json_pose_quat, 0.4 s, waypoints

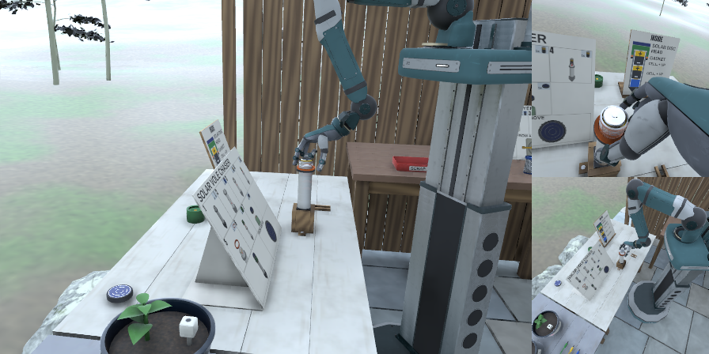R 395 -135 214, 41 24 -88, 51 -86 1, 49, tips 15 3 125, 15 91 126, 6 43 73. Base. Camera 926 934 561, -33 -89 -31, -94 34 1
{"arm": {"position": [0.395, -0.135, 0.214], "rotation": [0.060, -0.934, -0.259, -0.237], "gripper": 0.049, "thumb": [0.015, 0.003, 0.125], "index": [0.015, 0.091, 0.126], "middle": [0.006, 0.043, 0.073]}, "base": [0.000, 0.000, 0.000]}

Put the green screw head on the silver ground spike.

{"arm": {"position": [0.387, -0.145, 0.265], "rotation": [0.064, -0.941, -0.237, -0.233], "thumb": [0.015, 0.002, 0.125], "middle": [0.006, 0.043, 0.074]}}
